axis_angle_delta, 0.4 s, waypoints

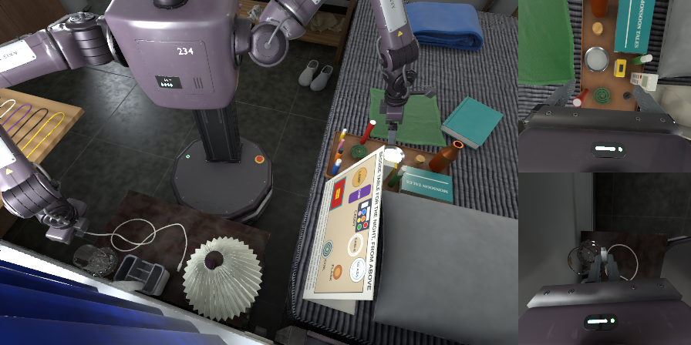R 455 -324 183, -3 -23 -97, -99 14 0, 9. L 66 655 253, 7 28 -96, 97 -26 0, 110. Base. Camera 697 243 973, -51 -4 -86, -5 100 -1

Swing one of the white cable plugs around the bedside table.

right position: -2.4 -6.1 -5.5; rotation: 0.16 -0.08 -0.98 39.5; gripper: 0.0
left position: 0.0 0.0 0.0
